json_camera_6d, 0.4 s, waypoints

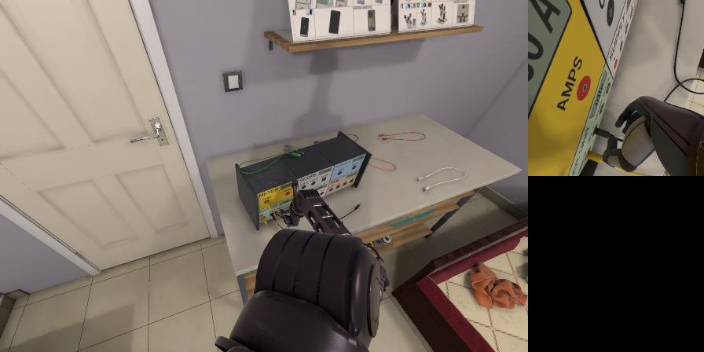R 57 159 832, -80 32 52, 61 41 68, 9, tips 14 24 90, 14 55 92, 6 37 62, -8 34 56, -18 33 50. Base. Head -65 44. Camera 1561, 0 -71 -70
{"arm": {"position": [0.057, 0.159, 0.832], "rotation": [-0.001, -0.855, 0.519, 0.606, 0.412, 0.680], "gripper": 0.009, "thumb": [0.014, 0.024, 0.090], "index": [0.014, 0.055, 0.092], "middle": [0.006, 0.037, 0.062], "ring": [-0.008, 0.034, 0.056], "little": [-0.018, 0.033, 0.050]}, "base": [0.000, 0.000, 0.000], "head": [-1.134, 0.777]}

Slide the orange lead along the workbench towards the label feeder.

{"arm": {"position": [0.070, 0.085, 0.765], "rotation": [-0.325, -0.898, 0.298, 0.716, -0.027, 0.698], "gripper": 0.009, "thumb": [0.014, 0.024, 0.091], "index": [0.014, 0.055, 0.092], "middle": [0.005, 0.037, 0.062], "ring": [-0.009, 0.034, 0.056], "little": [-0.018, 0.033, 0.050]}, "base": [0.000, 0.000, 0.000], "head": [-1.134, 0.776]}
